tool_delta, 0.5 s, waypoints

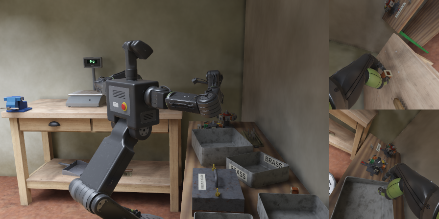R 261 347 1574, -1 100 -1, 31 1 95, 13, tips 15 27 124, 15 67 126, 7 43 74, -10 40 66, -21 39 60. L -146 379 2302, 4 94 34, -100 1 9, 8, tips 16 -31 124, 15 -64 125, 6 -45 62, -10 -43 56, -22 -42 51. Base. Camera 562, 0 21 98, 100 2 0

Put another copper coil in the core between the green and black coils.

R500499500500500500499t500500500i500500500m500500500r500500500l499500500 L586428445507502518492t501480493i504521492m500500500r500500500l500500500 B500500500
